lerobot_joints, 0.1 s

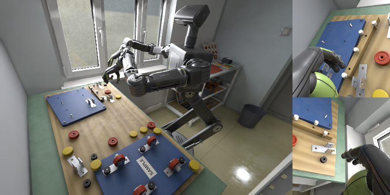R joints 52 72 -41 113 68 -73 27, 480 -338 175, -1 0 -100, 99 16 -1, 96, tips 15 -12 123, 21 106 124, 4 106 125, -13 107 122, -28 104 102. L joints 77 7 -75 96 42 -96 74, 498 -68 158, -1 0 -100, -100 9 1, 55, tips 15 -12 124, 24 -82 125, 7 -82 125, -10 -40 66, -21 -39 60. Torso joints 341. Base. Camera 416 800 565, -16 -84 -52, -99 14 8
{"right_j1.pos": 52.5, "right_j2.pos": 71.6, "right_j3.pos": -40.9, "right_j4.pos": 113.1, "right_j5.pos": 68.3, "right_j6.pos": -73.1, "right_j7.pos": 26.6, "right_grip.pos": 100, "right_thumb_x.pos": 15.0, "right_thumb_y.pos": -12.1, "right_thumb_z.pos": 123.1, "right_index_x.pos": 21.1, "right_index_y.pos": 105.7, "right_index_z.pos": 124.2, "right_middle_x.pos": 3.9, "right_middle_y.pos": 106.4, "right_middle_z.pos": 125.3, "right_ring_x.pos": -12.5, "right_ring_y.pos": 106.7, "right_ring_z.pos": 121.6, "right_little_x.pos": -28.2, "right_little_y.pos": 104.4, "right_little_z.pos": 102.2, "left_j1.pos": 77.5, "left_j2.pos": 7.3, "left_j3.pos": -74.9, "left_j4.pos": 95.6, "left_j5.pos": 42.3, "left_j6.pos": -95.6, "left_j7.pos": 73.8, "left_grip.pos": 57, "left_thumb_x.pos": 14.9, "left_thumb_y.pos": -11.8, "left_thumb_z.pos": 124.3, "left_index_x.pos": 23.7, "left_index_y.pos": -81.5, "left_index_z.pos": 125.3, "left_middle_x.pos": 6.6, "left_middle_y.pos": -82.1, "left_middle_z.pos": 125.0, "left_ring_x.pos": -9.7, "left_ring_y.pos": -40.3, "left_ring_z.pos": 65.5, "left_little_x.pos": -21.4, "left_little_y.pos": -39.1, "left_little_z.pos": 59.8, "t1.pos": 341.5, "forward.pos": 0.0, "left.pos": 0.0, "turn_left.pos": 0.0}

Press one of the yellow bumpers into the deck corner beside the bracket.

{"right_j1.pos": 52.5, "right_j2.pos": 71.6, "right_j3.pos": -40.9, "right_j4.pos": 113.1, "right_j5.pos": 68.3, "right_j6.pos": -73.2, "right_j7.pos": 26.6, "right_grip.pos": 100, "right_thumb_x.pos": 14.9, "right_thumb_y.pos": -12.0, "right_thumb_z.pos": 123.1, "right_index_x.pos": 21.1, "right_index_y.pos": 105.6, "right_index_z.pos": 124.2, "right_middle_x.pos": 3.9, "right_middle_y.pos": 106.3, "right_middle_z.pos": 125.3, "right_ring_x.pos": -12.6, "right_ring_y.pos": 106.7, "right_ring_z.pos": 121.6, "right_little_x.pos": -28.2, "right_little_y.pos": 104.3, "right_little_z.pos": 102.2, "left_j1.pos": 72.9, "left_j2.pos": 8.0, "left_j3.pos": -78.8, "left_j4.pos": 98.5, "left_j5.pos": 38.4, "left_j6.pos": -90.5, "left_j7.pos": 73.4, "left_grip.pos": 57, "left_thumb_x.pos": 14.9, "left_thumb_y.pos": -12.2, "left_thumb_z.pos": 124.3, "left_index_x.pos": 23.7, "left_index_y.pos": -81.5, "left_index_z.pos": 125.2, "left_middle_x.pos": 6.7, "left_middle_y.pos": -81.4, "left_middle_z.pos": 125.0, "left_ring_x.pos": -9.7, "left_ring_y.pos": -40.3, "left_ring_z.pos": 65.7, "left_little_x.pos": -21.1, "left_little_y.pos": -39.2, "left_little_z.pos": 59.3, "t1.pos": 341.3, "forward.pos": 0.0, "left.pos": -0.3, "turn_left.pos": 0.0}
